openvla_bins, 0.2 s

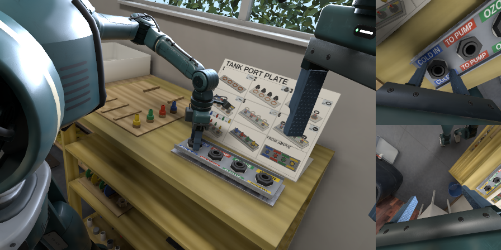R 131 29 233, -13 88 46, -20 -48 85, 110. L 24 53 845, -13 88 46, 8 47 -88, 55. Base. Camera 1341, 13 -88 -46

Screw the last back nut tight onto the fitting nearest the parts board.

128 128 128 128 128 128 255 128 128 128 139 57 90 128 128 128 128
